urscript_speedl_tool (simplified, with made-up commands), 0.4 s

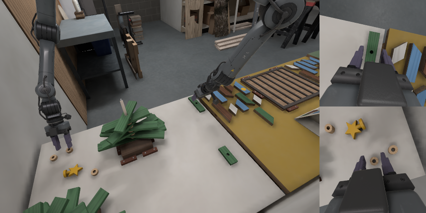R -531 636 382, 10 84 -53, -98 0 -19, 46. L 207 629 704, -20 86 46, 92 0 39, 52. Base. Camera 696, -4 70 71, 100 6 0

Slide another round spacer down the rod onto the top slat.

right: speedl(in_tool([-0.038, -0.001, 0.041, -0.01, 0.43, 0.01]), a=5)
right: rq_move(131)
left: speedl(in_tool([0.000, 0.000, 0.000, 0.00, 0.00, 0.00]), a=5)
left: rq_move(113)
set_base([0.000, 0.000, 0.000])
